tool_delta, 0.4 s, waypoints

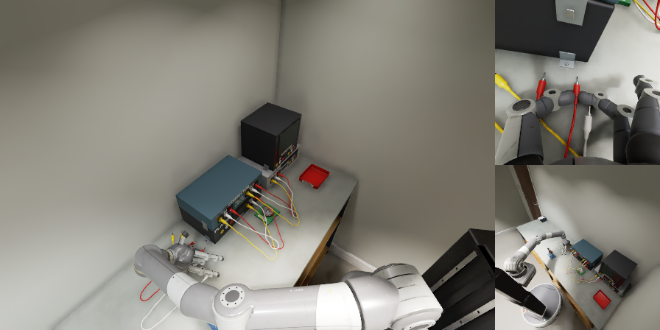R -213 1008 552, 47 73 50, 80 -12 -58, 4, tips 0 -16 158, 30 105 171, 0 11 161, -30 120 160. Base. Camera 1017, 0 67 75, 100 1 0

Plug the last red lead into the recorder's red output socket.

R524502465504502498496t500523484i500491505m500467474r500488508
